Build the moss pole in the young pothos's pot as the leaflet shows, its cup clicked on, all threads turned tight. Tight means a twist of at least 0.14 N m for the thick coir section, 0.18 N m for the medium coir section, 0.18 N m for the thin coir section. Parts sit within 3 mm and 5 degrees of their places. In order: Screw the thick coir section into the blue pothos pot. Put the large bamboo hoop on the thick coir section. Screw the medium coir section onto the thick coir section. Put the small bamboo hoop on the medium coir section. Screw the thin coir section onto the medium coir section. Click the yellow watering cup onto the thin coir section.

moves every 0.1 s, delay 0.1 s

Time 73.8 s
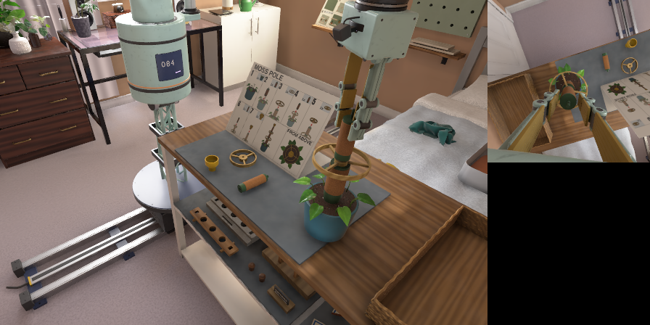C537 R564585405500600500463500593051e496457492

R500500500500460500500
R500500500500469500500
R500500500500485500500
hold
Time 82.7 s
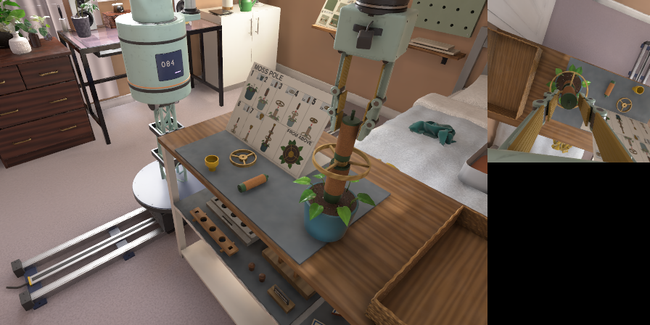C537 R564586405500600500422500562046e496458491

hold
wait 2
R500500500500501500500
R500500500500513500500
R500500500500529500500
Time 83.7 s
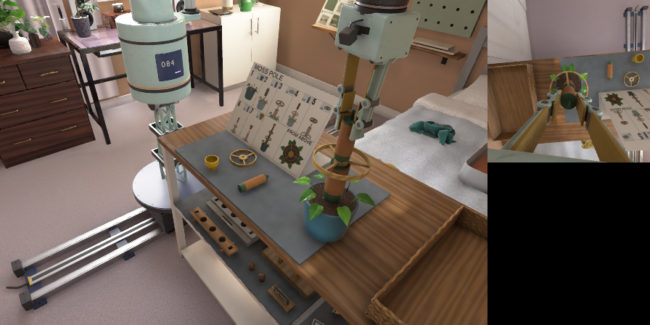C537 R564586405500600500470500595038e496458491

R500500500500540500500
R500500500500540500500
R500500500500541500500
R500500500500541500500
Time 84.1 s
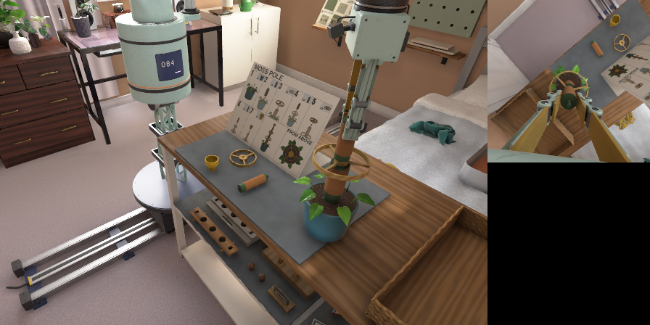C537 R564586405500600500529500596038e496458491

R500500500500540500500
R500500501500540500500
R500500501501540500500
R500500501501540500500
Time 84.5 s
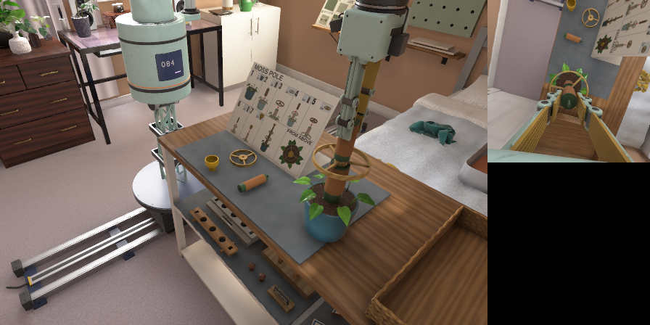C537 R564586405500600499578500562038e496457492

R500500500501540500500
R500500501500541500500
R500500501500541500500
R500500501500540500500
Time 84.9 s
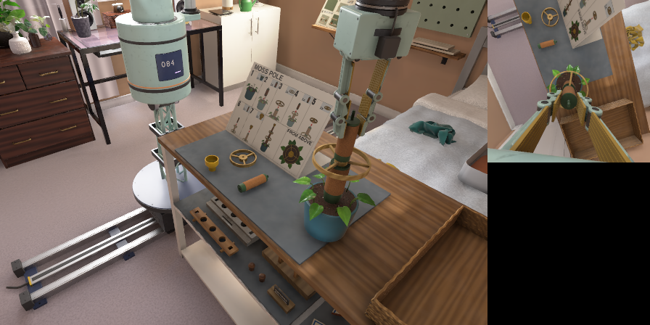C537 R564586405500600499600500507038e496458491

R500500501501540500500
R501500501501540500500
R501500501500540500500
R501500501500540500500
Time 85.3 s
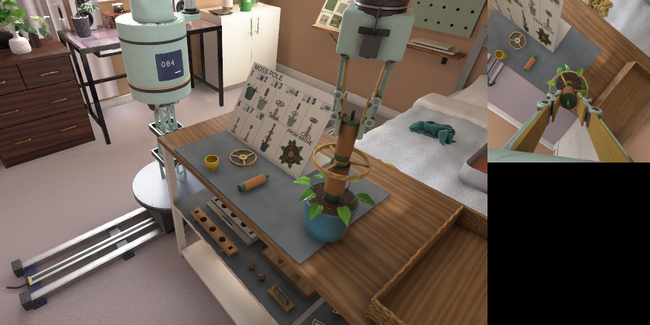C537 R564586405500600500586500449038e497458491

R500500501500541500500
R500500500500541500500
R501500501500540500500
R501500501500540500500
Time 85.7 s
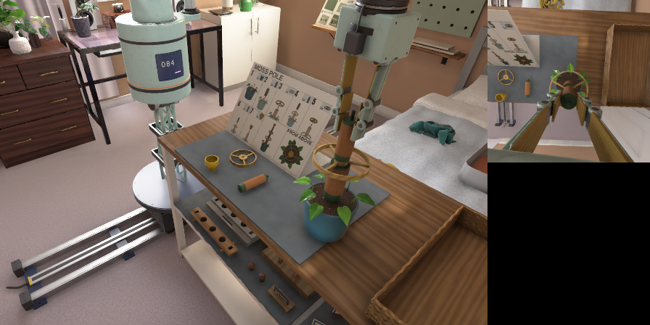C537 R564586405500600500542500409038e497458491

R501500500500540500500
R501500500500540499500
R501500500500541499500
R501500500500542499500
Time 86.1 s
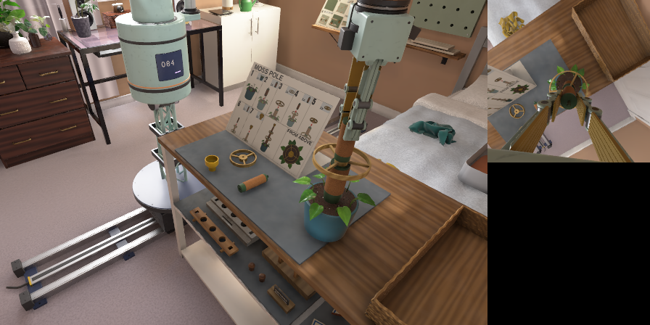C537 R564586405500600500484500401038e497458491

R501500500500541500513
R501500500500529500500
R501500500500513500500
hold
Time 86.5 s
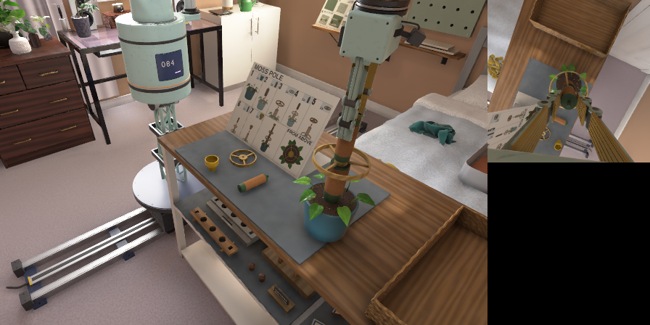C537 R564586405500600500439500421050e497459491

R500500500500499499500
R500500500500487499500
R500500500500470500500
R500500500500460500500
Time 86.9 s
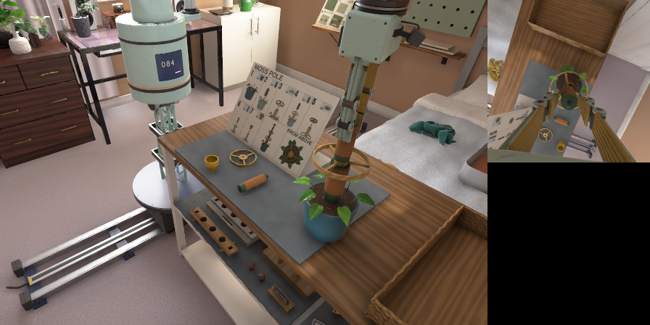C537 R564586405500600500449500414051e497458491

R500500500500459500500
R499499500500459500500
R500500500500459500500
R500501500500460500500
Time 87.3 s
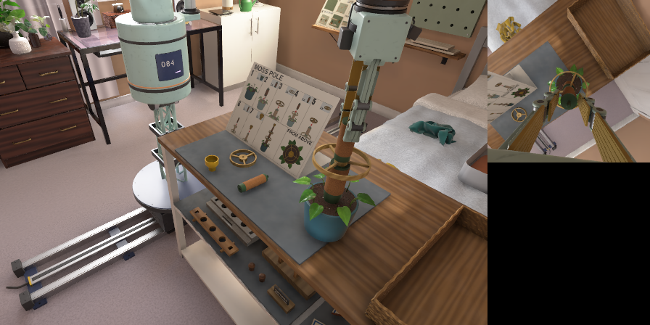C537 R564586405500600500508500400051e496458491

R500500500500460500500
R500500500500460500500
R500500500500460500500
R500500500500460500500
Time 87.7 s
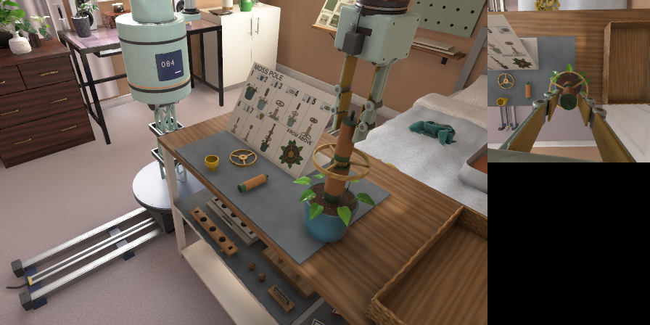C537 R564586405500600500563500422051e497458491

R500500500500459500500
R500500500500459500500
R500500500500460500500
R500500500500460500500
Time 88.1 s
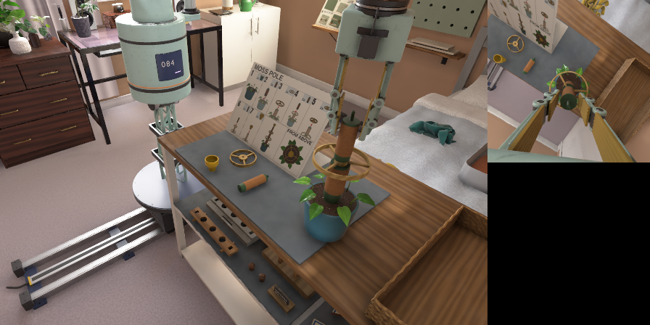C537 R564586405500600500596500472051e496458491

R500500500500460500500
R500500500500460500500
R500500500500460500500
R500500500500460500500
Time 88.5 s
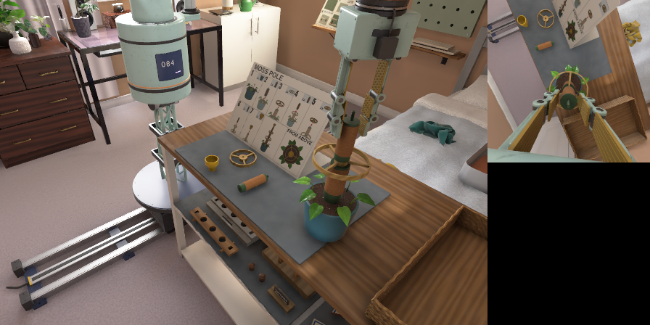C537 R564586405500600500595500531051e496458491

R500500500500460500500
R500500500500460500500
R500500500500459500500
R500500500500459500500
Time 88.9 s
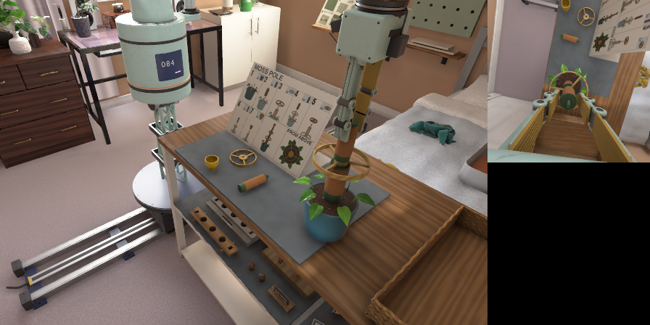C537 R564586405500600500561500579051e496458491

R500500500500460500500
R500500500500460500500
R500500500500460500500
R500500500500460500500
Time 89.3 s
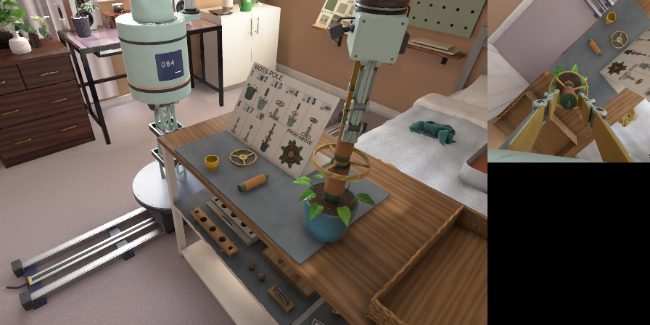C537 R564586405500600500505500600051e496458491

R500500500500460500500
R500500500500460500500
R500500500500460500500
R500500500500460500500
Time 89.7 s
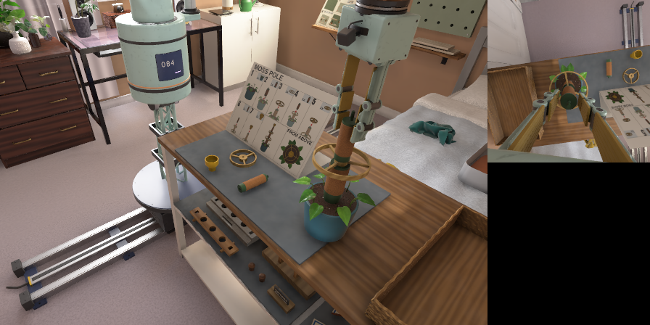C537 R564586405500600500448500585051e497458491

R500500500500470500500
R500499500500486500500
hold
hold
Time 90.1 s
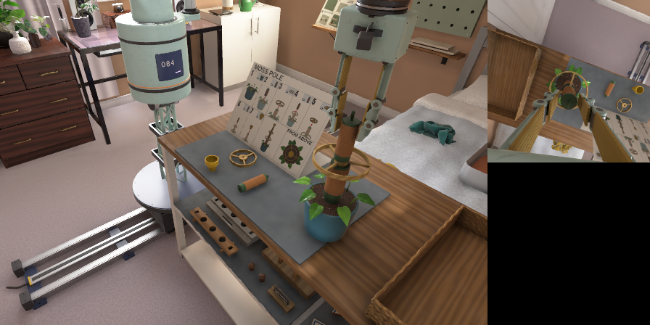C537 R564586405500600500421500562051e497459491

R500500500500501500479
hold
hold
hold
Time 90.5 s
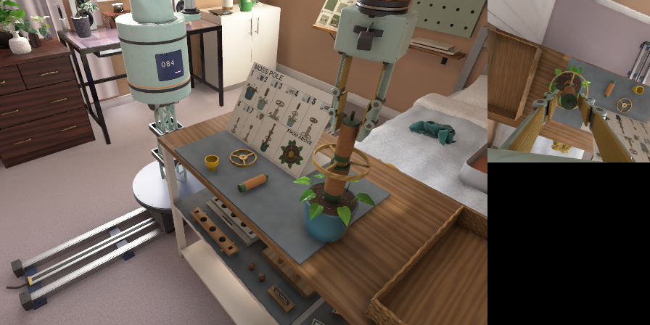C537 R564586405500600500422500562042e497459491

hold
hold
hold
R500500500500510500500
R500500500500527500500
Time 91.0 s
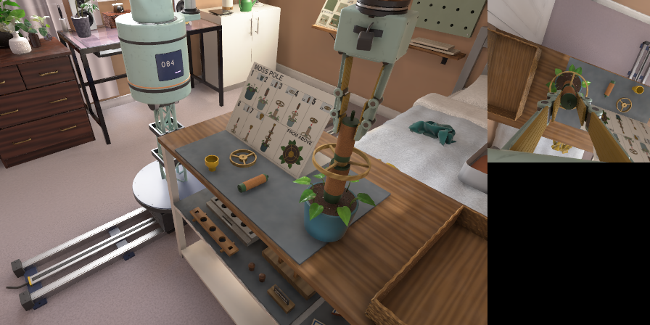C537 R564586405500600500423500563038e497459491

R500500500500538500500
R500500500500541500500
R500500500500541500500
R500500500500541500500
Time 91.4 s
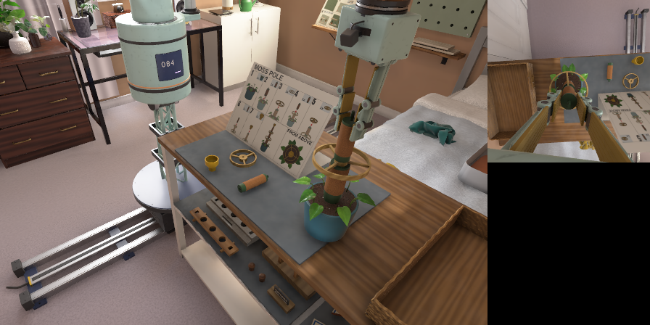C537 R564586405500600500468500595038e497459491

R500500500500541500500
R500500500500541500500
R500500500500541500500
R500500500500541500500
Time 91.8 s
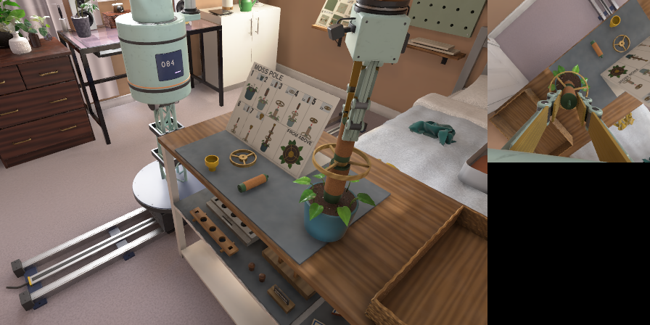C537 R564586405500600500528500596038e496458491

R500500501500541500500
R500500501500541500500
R500500501500541500500
R500500500500541501500
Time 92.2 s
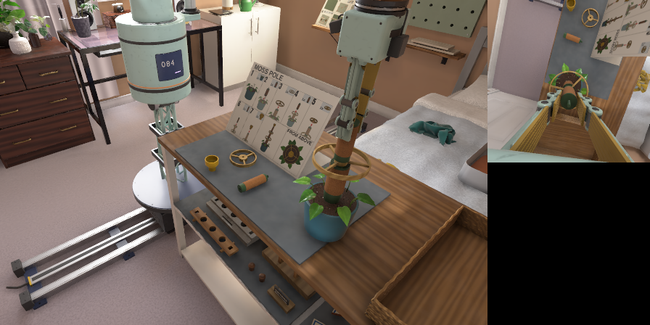C537 R564586405501600500578500562038e496458491

R500500500500540501500
R500500500500541500500
R500500501500541500500
R501500501500541501500
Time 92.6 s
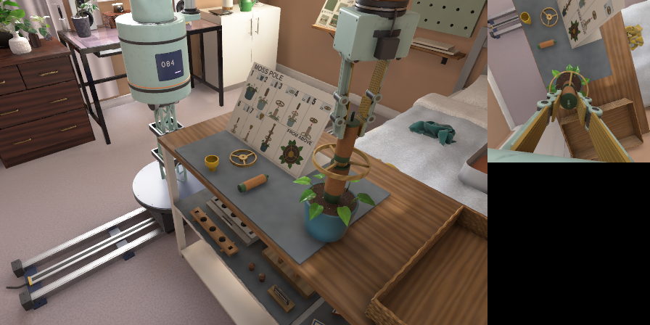C537 R564586405501600500600500506038e496458491

R501500501500541501500
R500500500500541500500
R500500500501541500500
R501500500501541500500
